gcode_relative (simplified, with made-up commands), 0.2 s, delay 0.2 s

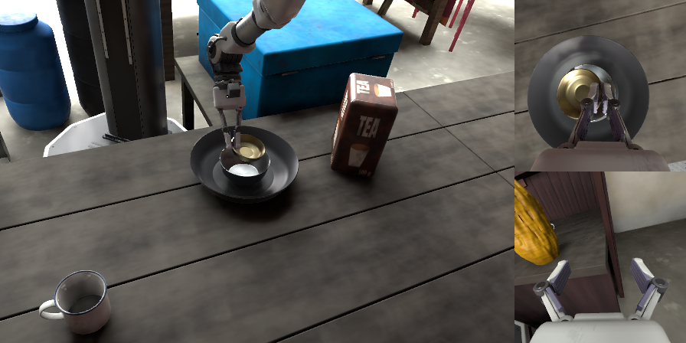R 592 -339 62, 69 72 -7, 69 -69 -21, 96. L 244 496 114, 50 32 -81, 46 -89 -7, 6. Camera 988 732 755, -71 -16 -68, -30 95 9

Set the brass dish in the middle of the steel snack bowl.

T1 G91 G1 X-0.3 Y-0.1 Z0.3
T2 G91 G1 X1.7 Y0.7 Z-15.6 A0.4 B0.3 C0.0 S0.0
